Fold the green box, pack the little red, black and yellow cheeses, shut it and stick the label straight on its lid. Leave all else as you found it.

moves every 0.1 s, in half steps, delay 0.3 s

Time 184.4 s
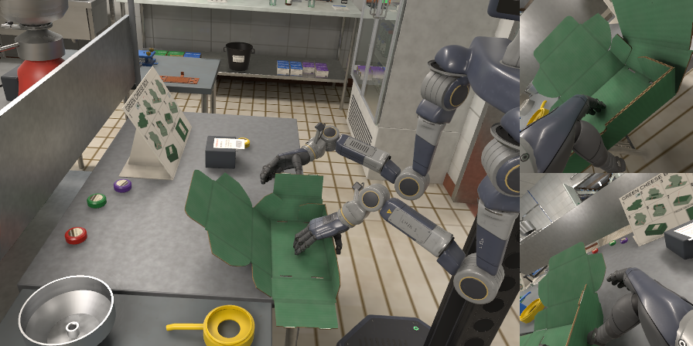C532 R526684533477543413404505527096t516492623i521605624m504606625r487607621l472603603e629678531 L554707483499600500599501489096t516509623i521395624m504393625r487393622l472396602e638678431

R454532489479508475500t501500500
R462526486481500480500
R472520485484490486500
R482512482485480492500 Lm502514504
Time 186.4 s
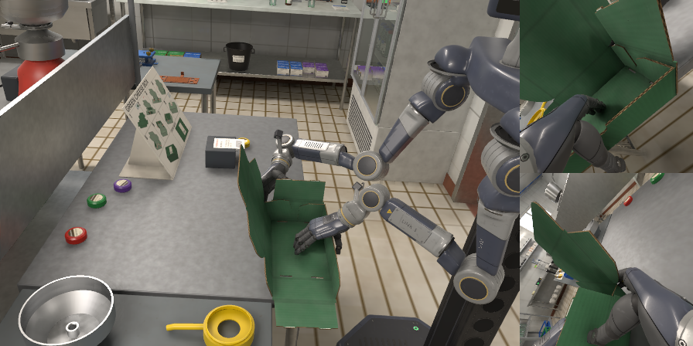C532 R527687517537517409411534470096t516493623i521607624m504607625r487607621l472603603e597667531 L554707483499600500599501489096t516509623i521395624m504394625r487393622l472396602e638678431

Ri500501500r500498501
Rm500498501
Rr499497501
Rr499497501
hold
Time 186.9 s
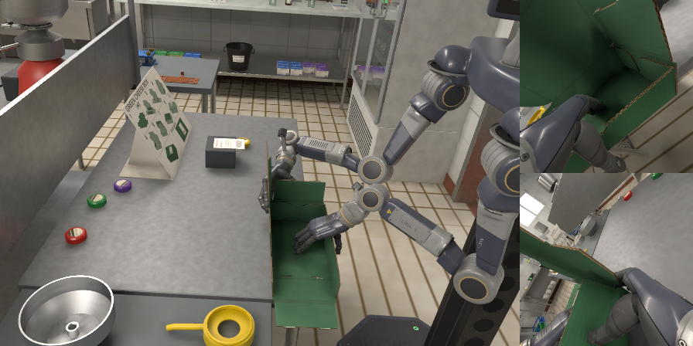C532 R529687516538519409411536471096t516493623i521605624m504608625r488608621l472603603e598667531 L554707483499600500599501489096t516509623i521395624m504394625r487393622l472396602e638678431

Rm499498500
Rr500497501
R503502496500506500500t500500501
R503502492501518497500m500498500 L511528499m503511503
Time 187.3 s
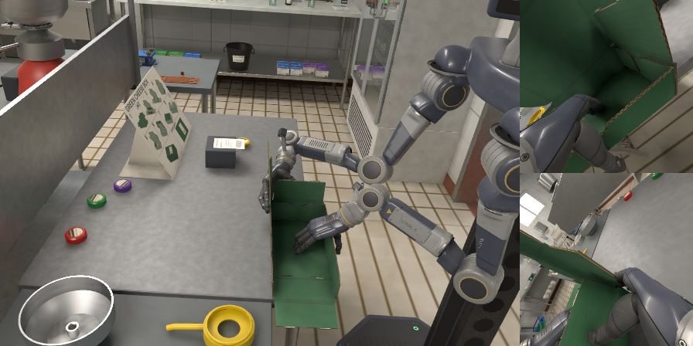C532 R529687516538519409411536471096t516493623i521605625m504607626r487608621l472603603e598667531 L554707483499600500599501489096t516509623i521395624m504394625r487393622l472396602e638678431

R505504488504528496500r500497501 L509528500
R506508486508532498500t500500499e564526472 L506528499
R507514483509530504500r499497501 Lm503510504
R509518482511526513500m500500499
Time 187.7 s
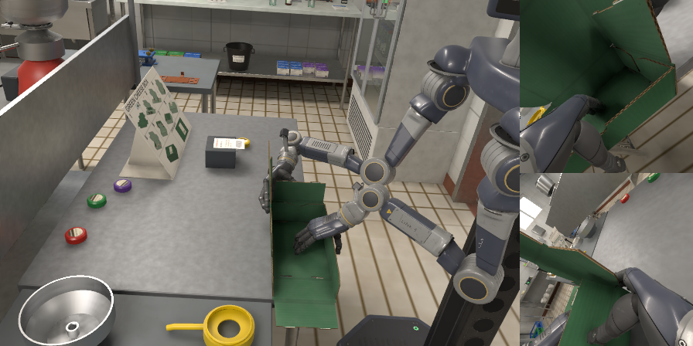C532 R529687516532520407410537476096t516492624i521605625m504606625r488607621l472603603e601669529 L554707483499600500599501489096t516509623i521395624m504394625r487393622l472396602e638678431

R513524485512520519500m500501500
R513528489509514527500r499498501 Lm502508503
R511526495504508527500t496501500
R506520499r500501500
